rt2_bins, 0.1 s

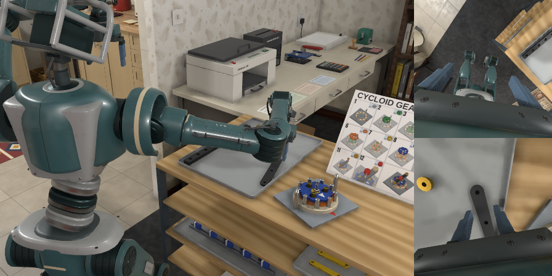R 380 -558 50, -1 -1 -100, -26 -97 1, 42. L 351 27 372, 0 0 -100, 0 -100 0, 110. Base. Camera -868 -559 780, 86 17 -47, 19 -98 -1

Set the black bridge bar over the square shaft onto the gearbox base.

0 125 129 129 128 128 131 159 128 128 128 128 128 128 0 128 128 128
